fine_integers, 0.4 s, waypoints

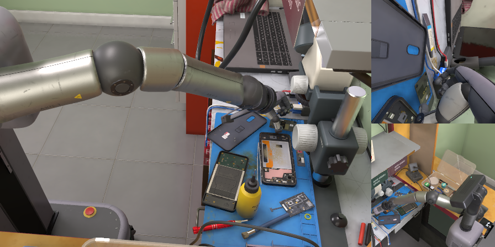R 679 131 25, 59 -15 -80, 24 97 0, 30, tips 15 10 91, 13 67 92, 5 37 62, -8 34 55. Camera 487 -531 654, -6 71 -70, 100 9 0
67910,13111,2499,2942,24800,-1053,3001,1468,955,9080,1291,6748,9173,548,3684,6184,-847,3369,5506

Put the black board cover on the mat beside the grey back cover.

62025,10023,7305,2946,24797,-1025,2981,1268,1055,9080,1282,6763,9176,549,3686,6195,-845,3369,5516
